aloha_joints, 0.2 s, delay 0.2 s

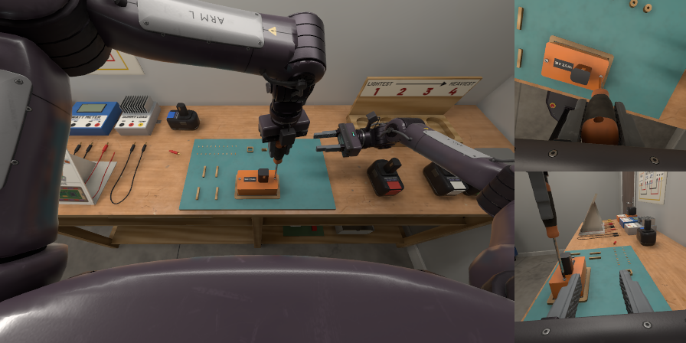R joints 62 53 -85 61 -40 75 -153, 547 -212 1038, 0 99 -11, 100 0 0, 46. L joints 117 -1 -111 88 -70 28 11, 452 -65 1110, 0 0 -100, 21 -98 0, 33. Torso joints 833. Base. Head 0 58. Camera 126 -3 1529, 53 0 -85, 0 -100 0
[2.043, -0.013, -1.930, 1.527, -1.226, 0.483, 0.185, 0.30, 1.088, 0.919, -1.475, 1.072, -0.693, 1.313, -2.665, 0.42, 0.833, 0.000, 0.000, 0.000, -0.003, 1.012]

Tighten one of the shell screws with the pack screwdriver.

[2.041, -0.014, -1.921, 1.527, -1.235, 0.479, 1.084, 0.22, 1.088, 0.921, -1.473, 1.075, -0.694, 1.311, -2.664, 0.42, 0.832, 0.000, 0.000, 0.000, -0.006, 1.011]
